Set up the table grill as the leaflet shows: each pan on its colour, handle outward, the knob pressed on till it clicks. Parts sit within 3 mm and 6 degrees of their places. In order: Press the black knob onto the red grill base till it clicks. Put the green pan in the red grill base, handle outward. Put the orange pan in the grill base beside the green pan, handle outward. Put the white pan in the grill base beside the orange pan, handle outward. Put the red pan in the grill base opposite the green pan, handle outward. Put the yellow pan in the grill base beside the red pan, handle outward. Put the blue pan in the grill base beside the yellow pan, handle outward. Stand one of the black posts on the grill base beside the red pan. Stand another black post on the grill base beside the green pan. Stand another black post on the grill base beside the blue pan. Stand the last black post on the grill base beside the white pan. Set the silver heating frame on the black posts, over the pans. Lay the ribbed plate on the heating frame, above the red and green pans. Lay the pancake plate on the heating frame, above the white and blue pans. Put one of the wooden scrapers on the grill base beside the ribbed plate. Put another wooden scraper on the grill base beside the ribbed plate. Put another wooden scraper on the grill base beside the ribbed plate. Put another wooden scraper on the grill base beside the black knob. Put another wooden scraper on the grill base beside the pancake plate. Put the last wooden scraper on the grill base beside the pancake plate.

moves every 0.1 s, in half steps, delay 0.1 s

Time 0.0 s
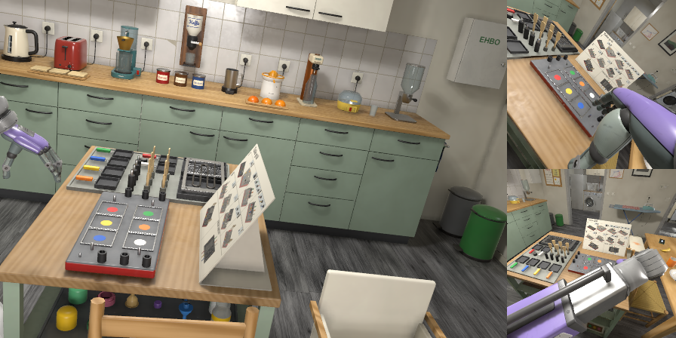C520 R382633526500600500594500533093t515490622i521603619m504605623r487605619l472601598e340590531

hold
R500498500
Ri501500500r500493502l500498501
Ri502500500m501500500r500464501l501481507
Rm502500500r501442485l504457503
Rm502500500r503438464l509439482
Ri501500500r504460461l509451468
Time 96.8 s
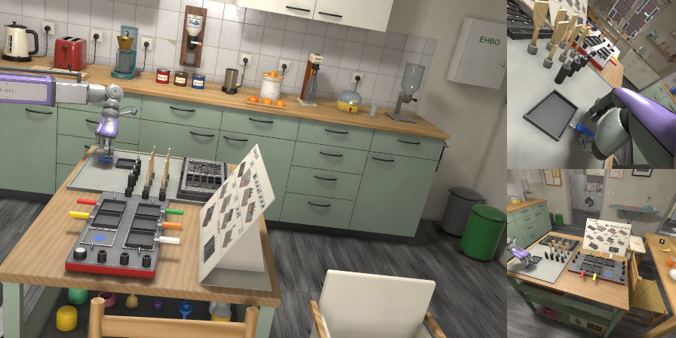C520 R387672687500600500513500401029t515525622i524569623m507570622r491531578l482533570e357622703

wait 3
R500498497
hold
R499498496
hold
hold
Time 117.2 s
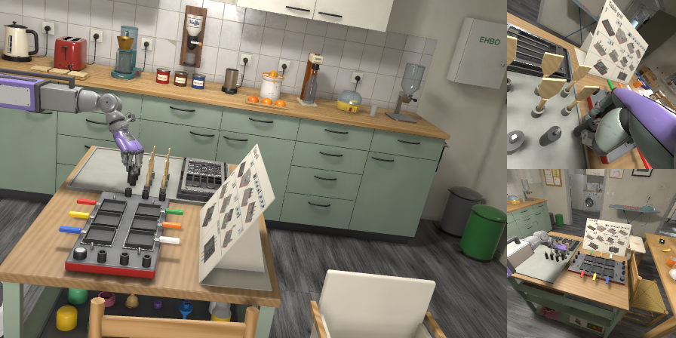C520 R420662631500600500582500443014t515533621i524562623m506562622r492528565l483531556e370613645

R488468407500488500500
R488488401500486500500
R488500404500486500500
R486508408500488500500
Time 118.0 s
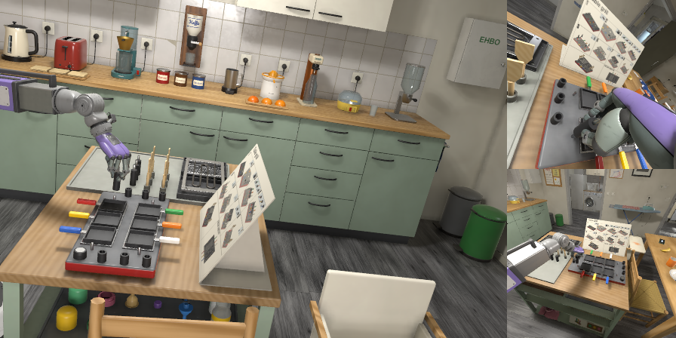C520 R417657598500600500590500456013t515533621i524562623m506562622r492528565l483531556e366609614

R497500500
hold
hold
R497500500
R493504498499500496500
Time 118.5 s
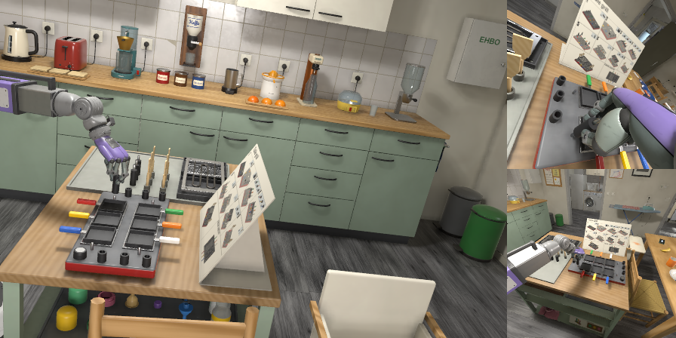C520 R416659597500600500590500457013t515533621i524562623m506562622r492528565l483531556e366611614

R493508498500500494500
R496510498
R500510500
R500510500t501520492i498488497
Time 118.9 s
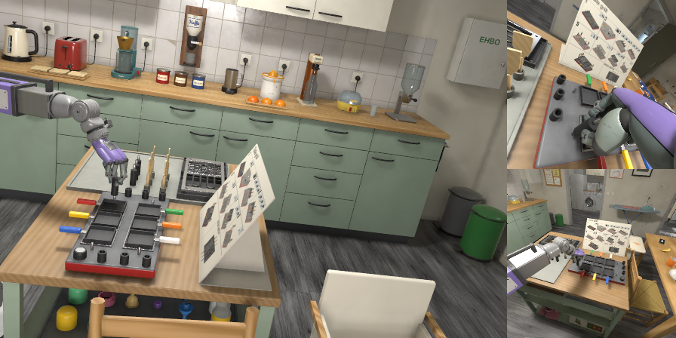C520 R416661597503600500590498457013t515533621i524562623m506562622r492528565l483531556e364613614

R498510501
R497510500
R497510500
R499510498
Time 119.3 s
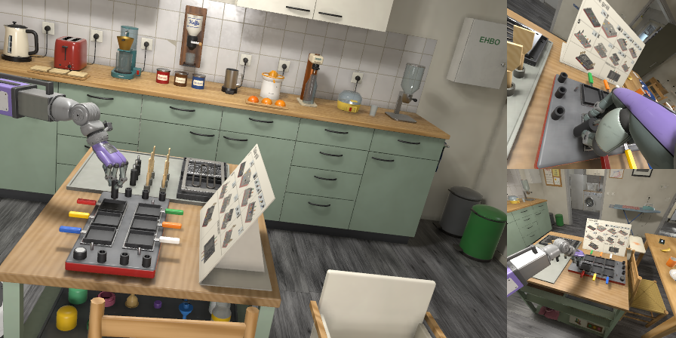C520 R416663597503600500590498457013t514533622i524560622m506562622r492528565l483531556e364615614

R500510500
R500510500
R497510500t504521492
R497510500
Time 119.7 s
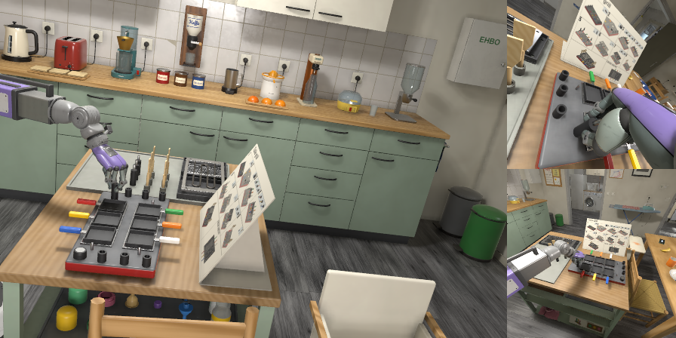C520 R416666597503600500590498457013t513533622i524560622m506562622r492528565l483531556e364617614

R497508500
R500498500
R499498498
hold
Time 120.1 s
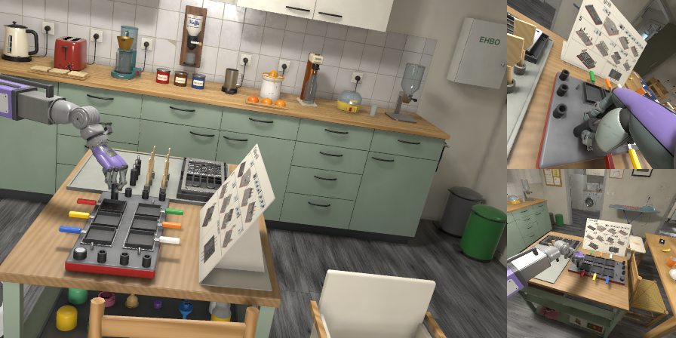C520 R416666597503600500590498457013t514532622i524560622m506561622r492528565l483531556e364617614

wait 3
Rt503519493i498491497m500491496
Rt501508497i499496499m500496498r500500499
Rt500499500i500499500m500501500r500499500l500499500
Ri500501500r499500500l500500499
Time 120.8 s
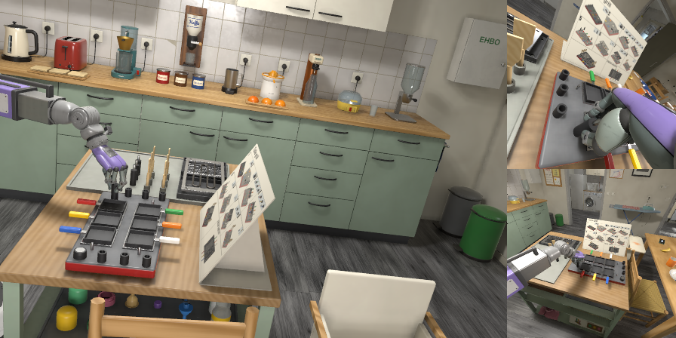C520 R416666597503600500590498457014t514532622i524561623m506562622r492528565l483531556e364617614

Rt500499500r500500499l500501500
Rt500499500i500501500m500501500r500501500l500501500
Rt500498500i500502500m500502500
Rt500494500i500507500m500507500r500500503l500499504
Rt501493500i499513500m500509500r500500505l500500504
Ri499509500m500506500r500502509l500500507
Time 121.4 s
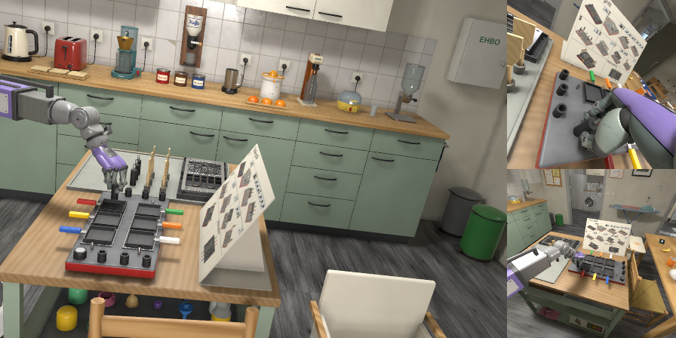C520 R416666597503600500590498457022t514529622i525565623m506566622r492529566l483531557e364617614

Rl500501509
Ri500498499r499502507l500501509
Rl500501507
Rr499501503l500501502
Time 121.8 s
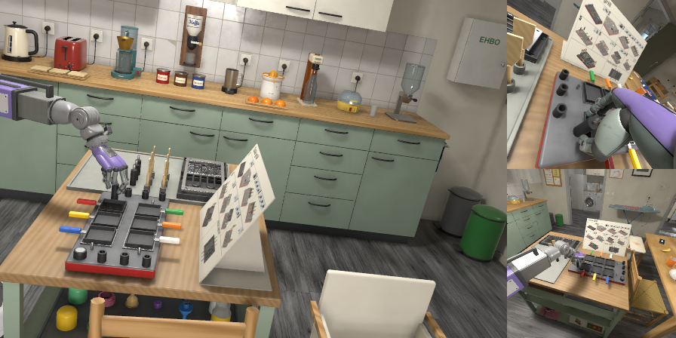C520 R416666597503600500590498457034t515523622i524573623m506572623r492530575l483532566e364617614

Rl500501502
R498498501l500500502
R498494501
R498478501
R500462500i500501500
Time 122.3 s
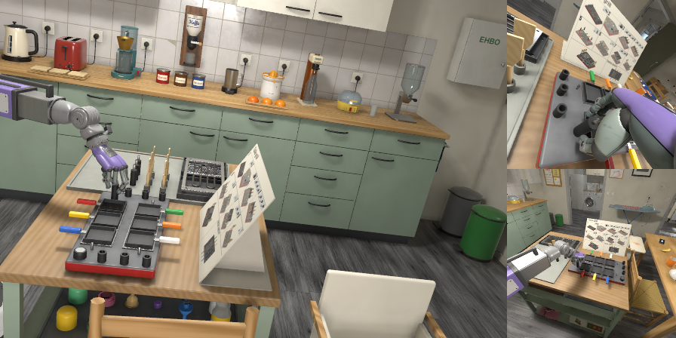C520 R416666597503600500590498457034t515523622i524571623m506572623r491532579l482532570e364617614

R500452506
R499450514500498500500
R503462546500496500500
R507480578500492500500
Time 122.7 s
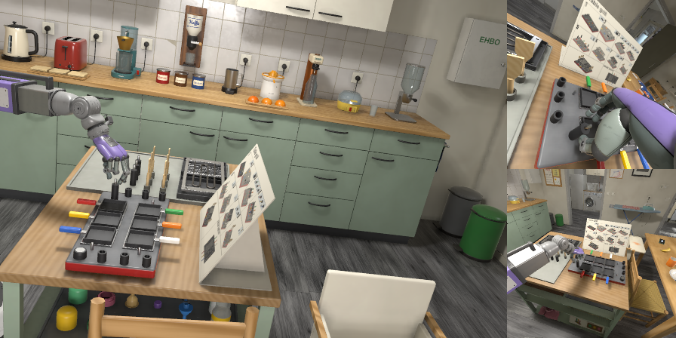C520 R416657599503600500590498457034t515523622i524572623m506572623r491532579l482532570e364610615

R509494601500490503500
R508502607500488503500
R510506608501488502500
R510508608501488502500
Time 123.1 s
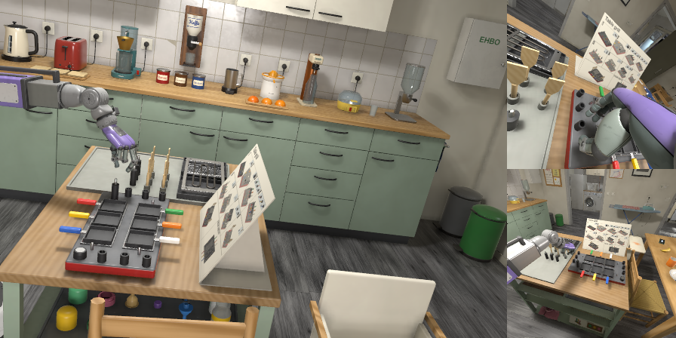C520 R417655618501600500593499463034t515523622i524572623m506572623r491532579l482532570e365608630

R508512607501490502500
R507516600501490502500
R507522571501492502500
R503528537
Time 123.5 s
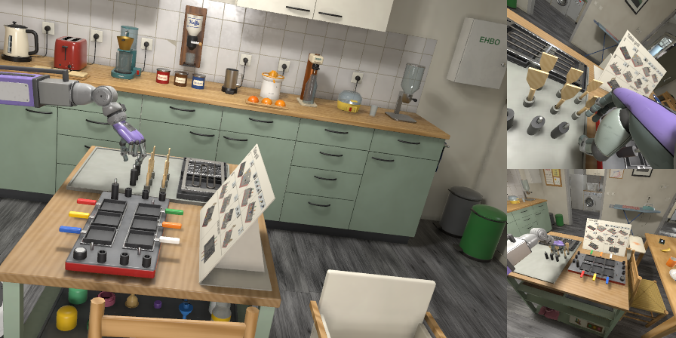C520 R419657641500600500596500471034t515523622i524572623m506572623r491532579l482532570e366610647

R501520513
R498508504
hold
hold
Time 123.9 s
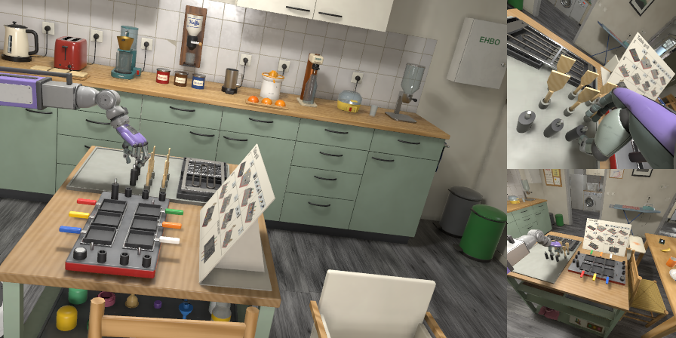C520 R420662646500600500596500472034t515523622i524572623m506572623r491532579l482532570e367613650

hold
hold
R500516497500498500500
R499534496t500501500i500499500m500499500
R499542496t500504499i500498500r500500499
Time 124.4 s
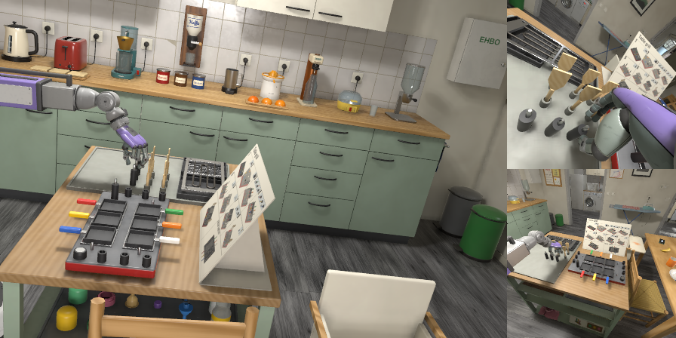C520 R420664646500600500596500473034t515523622i524572623m506572623r491532579l482532570e367614650

R499540498t500501500i500499500
R498528501t500503500i500499500
R498512501t500499500
R499504498t500499500
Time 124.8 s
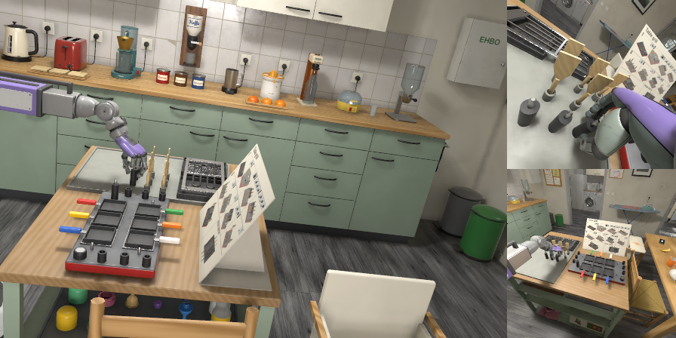C520 R420672646500600500596500473030t515526622i524571623m506571622r491532579l482532570e367621650

R499500498
hold
Rt500501500i500499500
Rt500504500i500495500m500496500
hold
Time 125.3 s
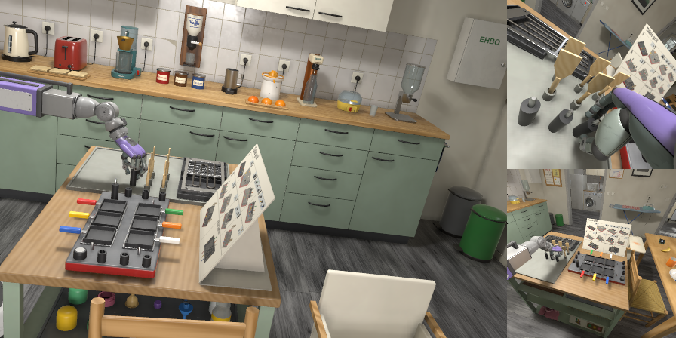C520 R420672646500600500596500473031t515525622i524570623m506571622r491532579l482532570e367622650

Rt500504500i500495500m501496500
Rt500503501i500495500m501496501
Rt500503500i500495499m500496500
Rt500504500i500495499m500495500
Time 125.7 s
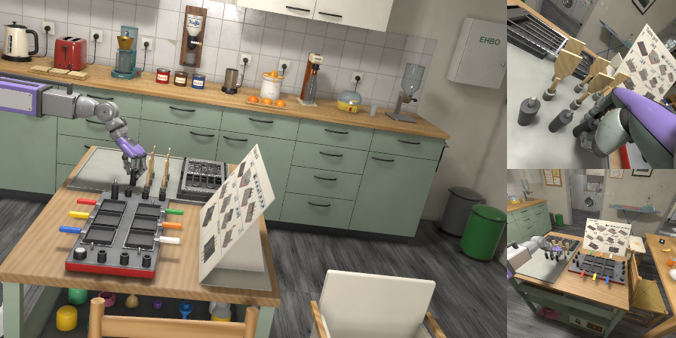C520 R420672646500600500596500473020t515529622i524564623m507565623r491532579l482532570e367622650

Rt500502500i500496499m500494500
Rt501500500i500502500
Rt501505498i499501500m500499499
Rt501514495i499497499m499496497r500499496l501500498
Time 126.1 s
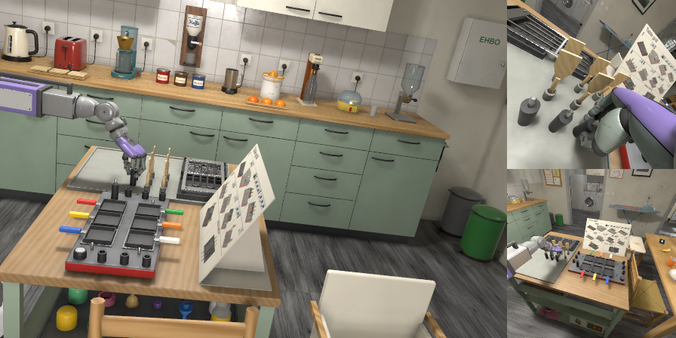C520 R420672646500600500596500473018t515529622i524562622m507561624r491532579l482532570e367622650

Rt501516495i499495499m499495497l502499496
Rt500512496r501499496
Rt501512496i499493499m500493497r501499496l502499496
Rt501514495i499491498m500491496r500499496l501499496
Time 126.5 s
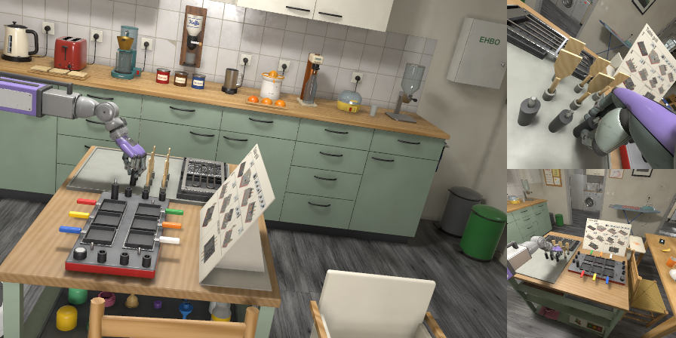C520 R420672646500600500596500473015t515533621i524563623m506562623r492531575l483531566e367622650

Rr500499496l501499496
Rt501515495r500499496l501499496
R499494498r500499496
R499476498
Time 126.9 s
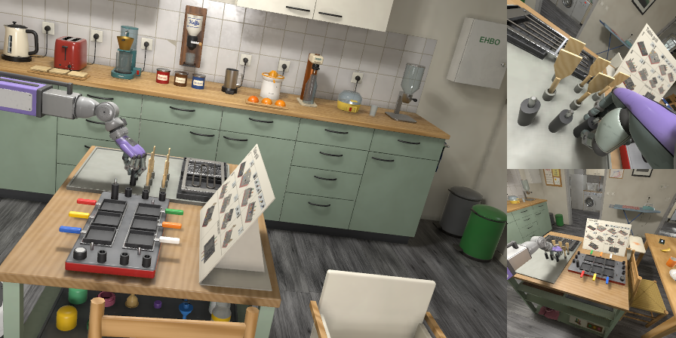C520 R420672646500600500596500473014t515532621i524562623m506561622r492529571l484530561e367622650

R499452493r500499496l500501499
R498430473500498500500
R499420450500496500500r500499496l500501499
R509436425500496500500
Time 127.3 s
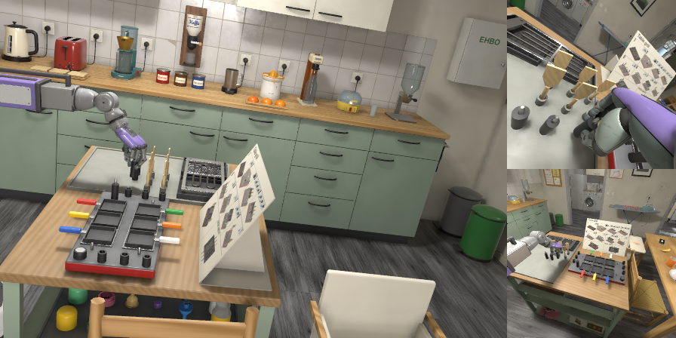C520 R420661642500600500597500474014t515532621i524562623m506561622r492528568l484530559e367614648

R523462408500494500500t502518494i498491498m500491497r500500496l500501499
R542482402500494500500t502520492i498490497m499489496l500501499
R556494406499494498500t502522491i497488497m499488495
R566502411499496498500r500501498
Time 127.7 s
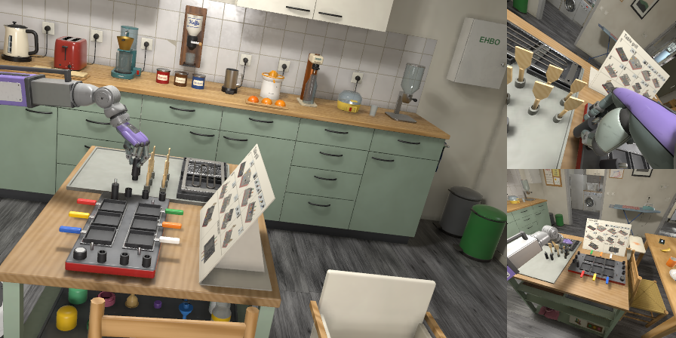C520 R426654623500600500598500478014t515533622i524562623m506561623r492528565l483531557e372606632

R569504415r500501498
R568506420499498498500t503522491
R562510425499496498500
R543518446
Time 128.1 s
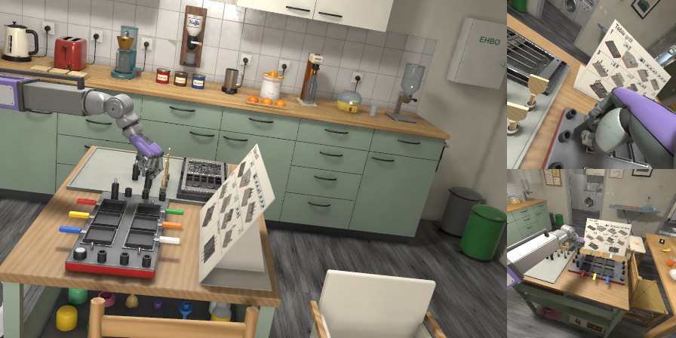C520 R441655605500600500598500481014t514532622i523561623m506560622r492529564l483531557e387607616

R523524472
R506516489
R500504497t502516494i499493498m500493497
hold
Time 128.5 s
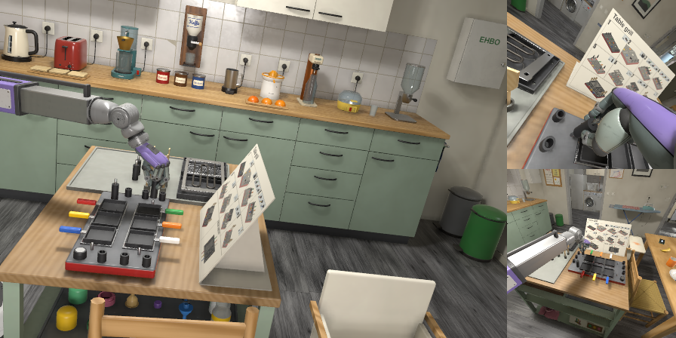C520 R446659599500600500598500481014t514532622i523561623m506560622r492529564l483531557e394610608

hold
hold
R498498501502500499500
R497502500506500498500
R496506498507500496500
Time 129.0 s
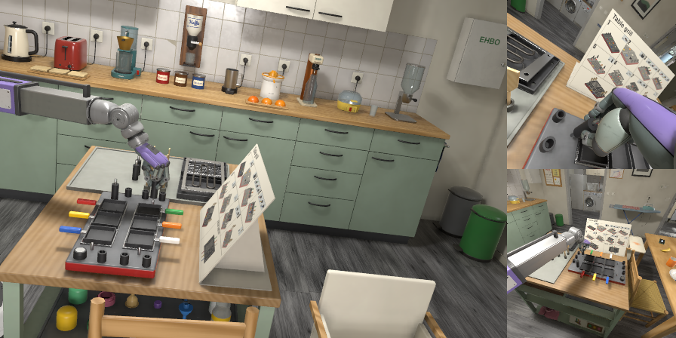C520 R446659599501600501598499481014t514532622i523561623m506561623r492529564l483531557e394611608

R497508500
R498508501
R498508501
R497510500
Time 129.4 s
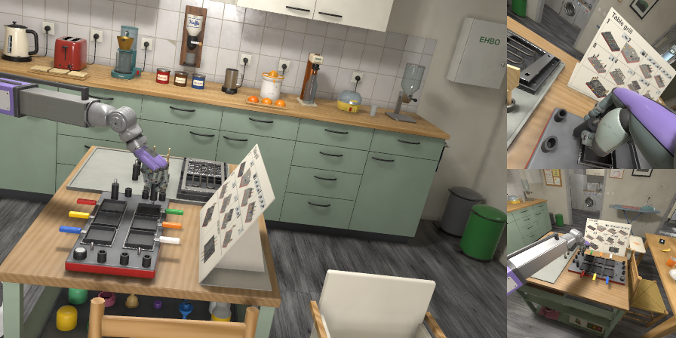C520 R446661599502600503598499481014t514532622i523561623m506561623r492529564l483531557e393613607

R497510500
R500508500
R498508501
R498510501
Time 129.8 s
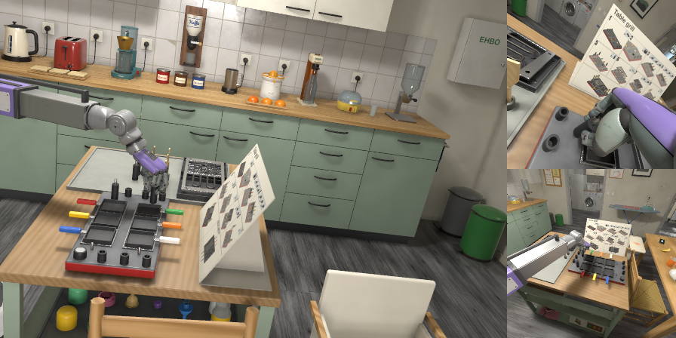C520 R446664599502600503598499481014t514532622i523561623m506561623r492529564l483531557e393615607

R497510500
R499510498
R499510498
R498506501
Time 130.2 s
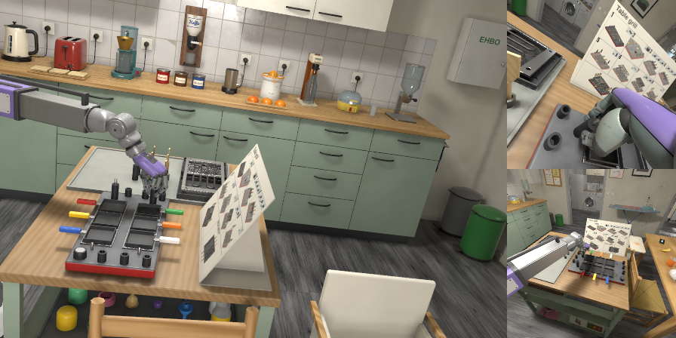C520 R446666599502600503598499481014t514532622i523561623m506561622r492529564l483531557e393617607

R498506501t502518494i499492498m500492497
R500498500t502520492i499490497m500491496
hold
hold
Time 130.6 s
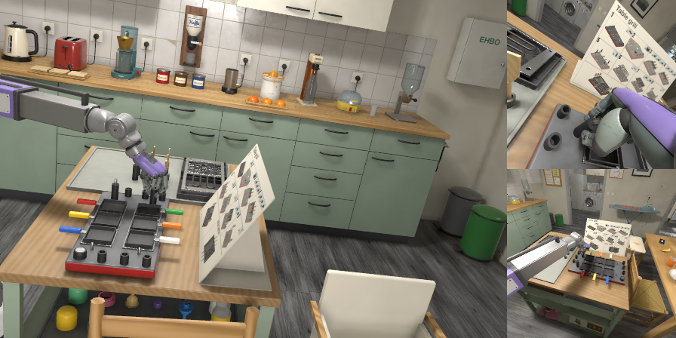C520 R446666599502600503598499481014t514532622i524561623m506561623r492529564l483531557e393617607

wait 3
Rt501511497i499495499m500495498
Rt500501500i500499500m500499500r500500499
R498500501t500499500i500501500m500501500r500500499
Rr499500500
Rt500500499i500501500m500501500r499500500
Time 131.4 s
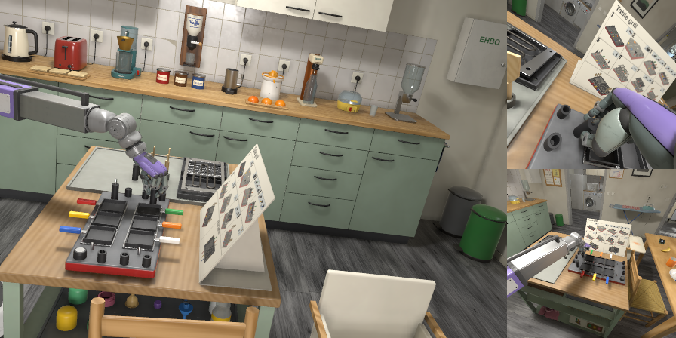C520 R446666599502600503598499481017t514530622i524562623m506562623r492529564l483531557e393617607

Rt500499500i500501500m500501500r500500499
Rt500496500i500505500m500505500r500500499
Rt501492500i500508500m500510500r500501504l500499505
Rt501494500r499501506l500499507
Rm500505500l500500506
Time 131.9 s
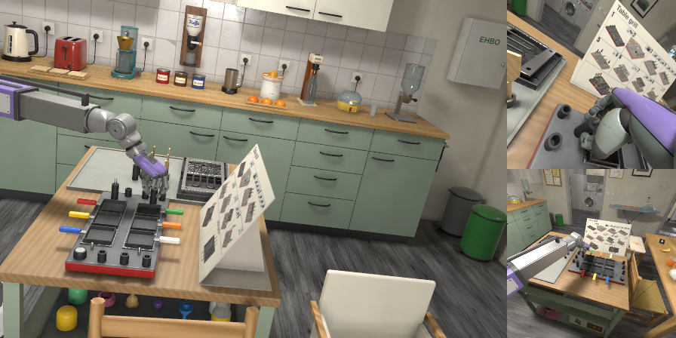C520 R446666599502600503598499481025t514527622i524567623m506567623r492529565l483531557e393617607

Rr500500503l500500506
Rr500501503l500502508
Rr500501503
Rr499501503
